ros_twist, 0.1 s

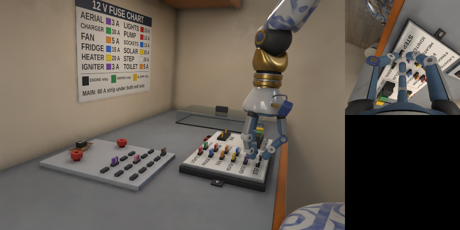R 338 -124 57, -1 5 -100, 97 25 1, 19, tips 0 -17 147, 15 9 147, -15 9 147. Base. Camera 145 435 254, 61 -76 -21, -77 -63 5

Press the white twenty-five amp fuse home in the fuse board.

twist: {linear: {x: -0.001, y: -0.003, z: -0.009}, angular: {x: 0.20, y: 0.09, z: -0.04}}
gripper: {position: 0.019}
thumb: {thumb_x: 0.000, thumb_y: 0.000, thumb_z: 0.000}
index: {index_x: 0.000, index_y: 0.000, index_z: 0.000}
middle: {middle_x: 0.000, middle_y: 0.000, middle_z: 0.000}
cmd_vel: {linear: {x: 0.000, y: 0.000}, angular: {z: 0.00}}
